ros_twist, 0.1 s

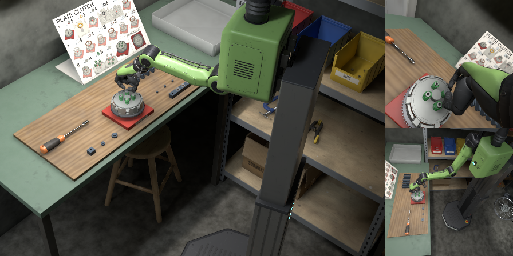R 574 -207 964, 0 0 -100, 99 -15 0, 3, tips 18 33 106, 19 59 108, 6 44 70, -10 41 62. Base. Camera -223 1238 2317, 24 -68 -69, -93 -37 4

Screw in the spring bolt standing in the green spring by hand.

twist: {linear: {x: 0.000, y: 0.000, z: 0.000}, angular: {x: 0.00, y: 0.00, z: 0.00}}
gripper: {position: 0.002}
thumb: {thumb_x: -0.032, thumb_y: 0.005, thumb_z: -0.002}
index: {index_x: 0.029, index_y: -0.015, index_z: 0.001}
middle: {middle_x: 0.000, middle_y: 0.000, middle_z: 0.000}
ring: {ring_x: 0.000, ring_y: 0.000, ring_z: 0.000}
cmd_vel: {linear: {x: 0.000, y: 0.000}, angular: {z: 0.00}}
